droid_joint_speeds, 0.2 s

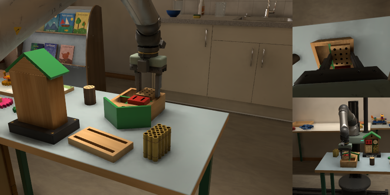R joints 9 58 19 64 -18 61 11, 707 9 73, 0 0 -100, -1 -100 0, 57. Torso joints 476. Camera -61 -354 376, 84 41 -36, 43 -90 0

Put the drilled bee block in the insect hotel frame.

[0.01, 0.01, 0.00, 0.00, 0.00, -0.01, 0.00, 0.39, 0.000]
